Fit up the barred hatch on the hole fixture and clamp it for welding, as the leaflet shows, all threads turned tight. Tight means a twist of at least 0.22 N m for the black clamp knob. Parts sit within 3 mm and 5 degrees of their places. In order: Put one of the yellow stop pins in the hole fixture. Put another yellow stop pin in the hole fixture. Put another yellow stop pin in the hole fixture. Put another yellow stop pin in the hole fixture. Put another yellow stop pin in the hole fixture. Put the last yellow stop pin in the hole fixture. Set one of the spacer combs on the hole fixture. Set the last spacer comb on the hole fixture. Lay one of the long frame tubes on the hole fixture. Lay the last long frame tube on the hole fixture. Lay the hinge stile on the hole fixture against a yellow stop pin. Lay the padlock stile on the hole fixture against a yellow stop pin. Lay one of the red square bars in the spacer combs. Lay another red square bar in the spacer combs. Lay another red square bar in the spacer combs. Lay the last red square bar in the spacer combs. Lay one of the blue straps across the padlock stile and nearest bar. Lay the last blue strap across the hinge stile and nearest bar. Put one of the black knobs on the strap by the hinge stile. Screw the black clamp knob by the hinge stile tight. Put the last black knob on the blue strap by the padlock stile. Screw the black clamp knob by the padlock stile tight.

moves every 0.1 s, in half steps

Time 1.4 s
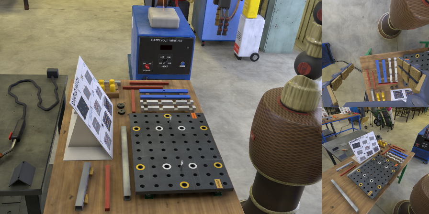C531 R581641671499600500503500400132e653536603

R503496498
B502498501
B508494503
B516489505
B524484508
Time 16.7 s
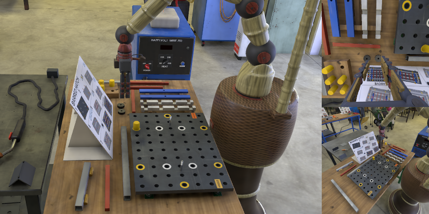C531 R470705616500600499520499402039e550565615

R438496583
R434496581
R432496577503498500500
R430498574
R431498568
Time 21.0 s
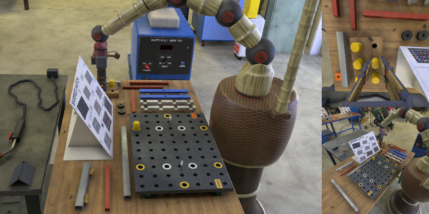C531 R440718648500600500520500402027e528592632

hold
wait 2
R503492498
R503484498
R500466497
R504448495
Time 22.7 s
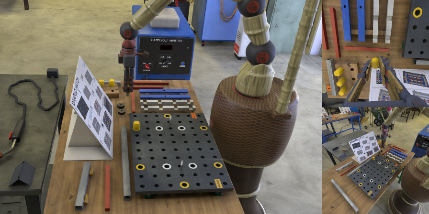C531 R477703623499600500520501402026e555562619

R592496443
R590496444
R587496443
R587496443
R585496447
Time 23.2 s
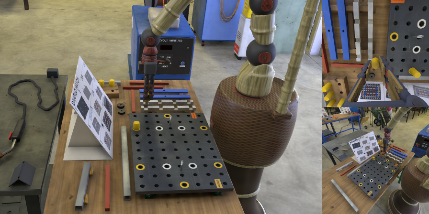C531 R502703607499600500519501402026e570553611

R583496448
R577498450
R569498456
R555500466
R540502477
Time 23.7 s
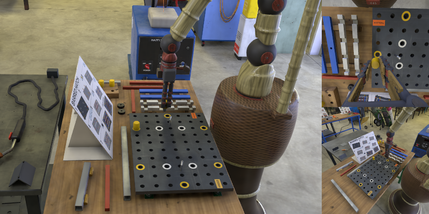C531 R521704595500600500519501402026e581549606

R522502489
R506500498
R501498502
hold
hold
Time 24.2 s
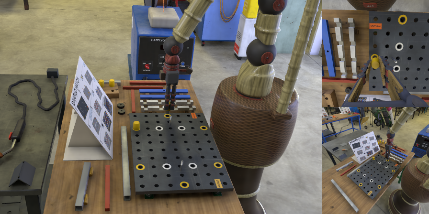C531 R524705593500600500519500402026e582549605

hold
hold
R501498504
R502498506
R502496506
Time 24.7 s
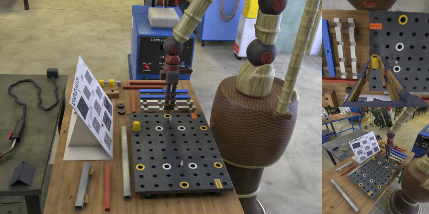C531 R524705593500600500519500402026e581549606

hold
hold
hold
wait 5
R502500503
R502504503
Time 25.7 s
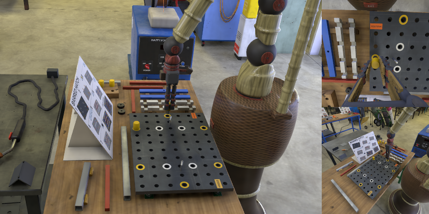C531 R524705594500600500519500402026e581549606

R502510503500500503500
R502514503
R504520502
R503522500
R501520502
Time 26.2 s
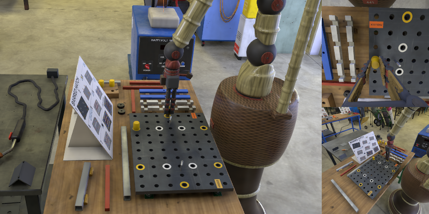C531 R524711594499600500519500402026e578551605

R501516502
R501512502
R501504502
R501498502
hold
hold
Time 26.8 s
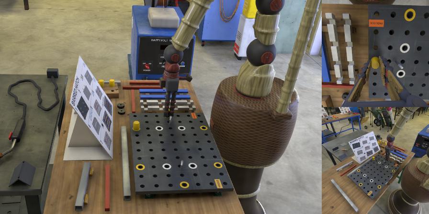C531 R524714594499600500519500402026e575553604

R501498502498500501512
hold
hold
R501498502500500500500
hold
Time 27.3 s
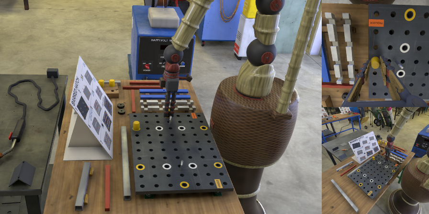C531 R524714594499600500519500402035e575553604

hold
hold
hold
R502494503
R502490503
R501480502
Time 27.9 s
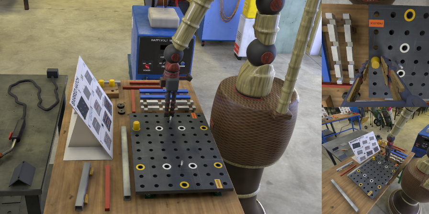C531 R524714594499600499519500402038e576553605

R501464502
R494454512
R476454529
R453464548
R437476564
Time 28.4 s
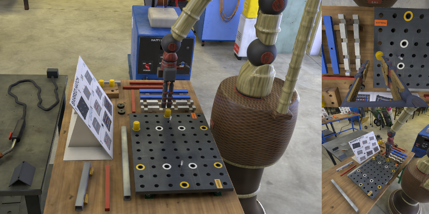C531 R518703599499600499519499402038e580549608

R429486572
R425492575
R427494576
R427494576
R427496576503500500500
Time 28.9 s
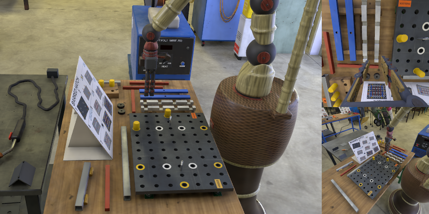C531 R498702619500600499519499402038e568554617

R425498575
R425498575
R427498574
R427498574
R427498574
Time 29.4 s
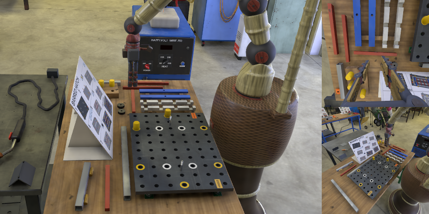C531 R477702639500600499520499402038e555562626

R428498571
R431500568
R434502566
R437506564
R445512554501500502500
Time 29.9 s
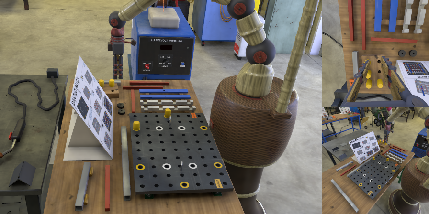C531 R457703658500600499520499402038e542575636

R457520540
R475520523
R491512509
R502502499
hold
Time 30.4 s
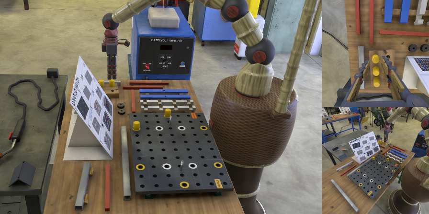C531 R451708665500600500520500402038e537582640

hold
R502498499
hold
hold
hold
